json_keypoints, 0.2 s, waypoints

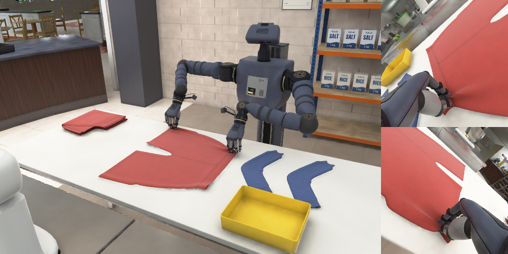R 431 -354 19, 0 0 -100, 99 13 0, 0, tips 14 42 125, 22 54 126, 4 54 126, -13 47 121, -28 49 109. L 494 65 18, 0 0 -100, -99 -13 0, 0, tips 16 -37 125, 22 -53 126, 7 -52 125, -12 -47 122, -27 -49 110. Base. Camera 1731 788 783, -72 -57 -41, -61 79 -4
{"right": {"points": [431.1, -354.0, 139.3, 421.0, -355.3, 19.3, 440.8, -352.7, 19.3], "thumb": [14.4, 41.9, 124.6], "index": [21.6, 54.3, 126.3], "middle": [3.6, 54.3, 125.8], "ring": [-12.6, 47.1, 121.3], "little": [-27.6, 49.0, 109.5]}, "left": {"points": [493.6, 64.9, 138.4, 483.6, 63.3, 18.4, 503.8, 66.0, 18.4], "thumb": [16.3, -36.6, 124.7], "index": [21.6, -52.5, 126.2], "middle": [7.0, -51.5, 125.4], "ring": [-12.5, -47.1, 122.1], "little": [-27.2, -48.9, 109.5]}, "base": [0.0, 0.0, 0.000]}

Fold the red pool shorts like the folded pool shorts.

{"right": {"points": [437.2, -354.1, 155.1, 426.9, -355.4, 35.2, 446.7, -352.9, 35.1], "thumb": [21.8, 85.0, 97.0], "index": [19.1, 28.2, 112.3], "middle": [4.9, 40.7, 118.7], "ring": [-12.5, 47.4, 122.1], "little": [-27.7, 49.4, 109.5]}, "left": {"points": [495.6, 65.5, 144.2, 485.6, 64.3, 24.3, 505.4, 66.9, 24.2], "thumb": [21.5, -80.6, 99.0], "index": [18.4, -26.2, 112.1], "middle": [5.2, -40.1, 118.8], "ring": [-12.4, -47.2, 122.0], "little": [-27.6, -49.3, 109.5]}}
